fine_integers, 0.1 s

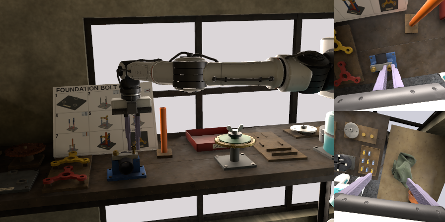R 347 -480 324, 0 0 -100, 0 -100 0, 128. L 369 668 101, 0 0 -100, -8 -100 0, 16. Base. Camera -718 797 471, 95 -22 -22, -23 -97 -3
34731,-48000,32351,-31414,5,-2,12800,36907,66750,10106,-31363,1318,14,1616,0,0,0

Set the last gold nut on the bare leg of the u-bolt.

34732,-48000,32349,-31415,5,-2,12800,36907,66750,9906,-31363,1316,21,0,-1,5,2
